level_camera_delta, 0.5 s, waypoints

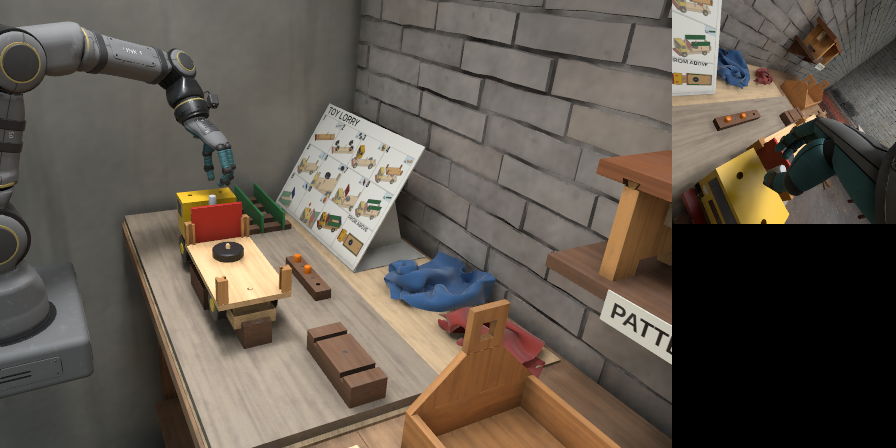R -205 366 1005, 3 100 -2, 72 -3 -70, 28, tips 12 19 105, 20 60 106, 5 60 105. Camera 576, 2 41 91, 100 -6 0

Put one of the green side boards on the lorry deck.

R534540640501423502499t500499500i500501499m500500500
